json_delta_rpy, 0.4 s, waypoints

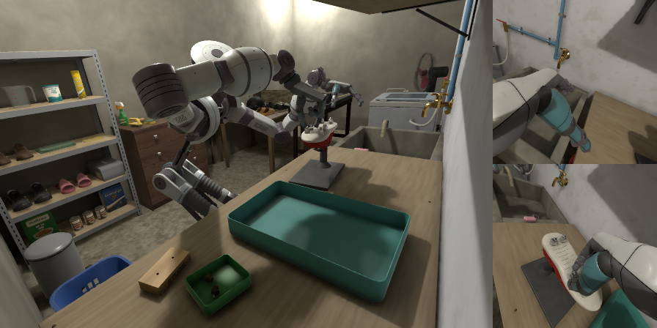R 625 -238 224, 1 -1 -100, 97 23 0, 10, tips 21 36 153, 23 79 155, 9 54 87. L 797 208 222, 19 -71 -68, -97 -23 -3, 119, tips 21 13 152, 30 -130 154, 6 -130 154. Camera 648 -1241 467, -27 89 -37, 96 25 -8

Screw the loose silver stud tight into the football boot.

{"right": {"position": {"x": 0.7, "y": -0.2, "z": 0.3}, "rotation": {"roll": 0.6, "pitch": 0.0, "yaw": 37.4}, "grip": 0.08, "thumb": {"thumb_x": -0.1, "thumb_y": 0.1, "thumb_z": 0.0}, "index": {"index_x": 0.1, "index_y": -1.3, "index_z": 0.0}, "middle": {"middle_x": -0.5, "middle_y": -0.1, "middle_z": 4.1}}}
